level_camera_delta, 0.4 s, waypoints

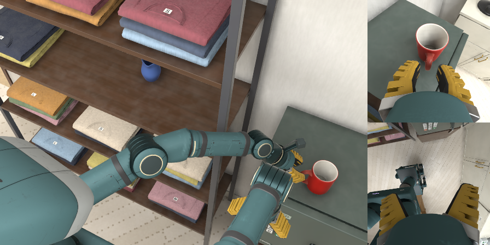R 179 956 386, 0 100 0, 89 0 -45, 87. L 361 1153 637, 74 68 -5, -6 0 -100, 35. Camera 1208, 0 82 58, 100 0 0

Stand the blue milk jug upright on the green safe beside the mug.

R500500500 L482461500500500500498
